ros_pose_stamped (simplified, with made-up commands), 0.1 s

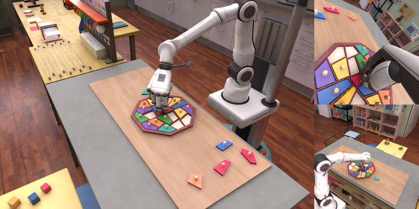R 572 -19 47, 1 0 -100, 76 65 0, 5, tips 21 51 177, 34 78 178, 9 77 178, -14 58 87, -30 57 78. Base. Camera 1097 796 797, -41 -69 -60, -85 52 -1
pose: {position: {x: 0.5719, y: -0.0185, z: 0.0469}, orientation: {x: 0.420, y: 0.907, z: 0.001, w: 0.003}}
gripper: {position: 0.0052}
thumb: {thumb_x: 0.0212, thumb_y: 0.0510, thumb_z: 0.1765}
index: {index_x: 0.0339, index_y: 0.0776, index_z: 0.1783}
middle: {middle_x: 0.0091, middle_y: 0.0774, middle_z: 0.1784}
ring: {ring_x: -0.0144, ring_y: 0.0576, ring_z: 0.0866}
little: {little_x: -0.0304, little_y: 0.0569, little_z: 0.0783}
base: {forward: 0.0000, left: 0.0000, turn_left: 0.000}

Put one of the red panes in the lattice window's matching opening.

pose: {position: {x: 0.5714, y: -0.0185, z: 0.0497}, orientation: {x: 0.420, y: 0.907, z: 0.001, w: 0.003}}
gripper: {position: 0.0141}
thumb: {thumb_x: 0.0212, thumb_y: 0.0450, thumb_z: 0.1765}
index: {index_x: 0.0344, index_y: 0.0856, index_z: 0.1783}
middle: {middle_x: 0.0091, middle_y: 0.0854, middle_z: 0.1784}
ring: {ring_x: -0.0145, ring_y: 0.0577, ring_z: 0.0879}
little: {little_x: -0.0301, little_y: 0.0564, little_z: 0.0793}
base: {forward: -0.0001, left: -0.0001, turn_left: 0.000}
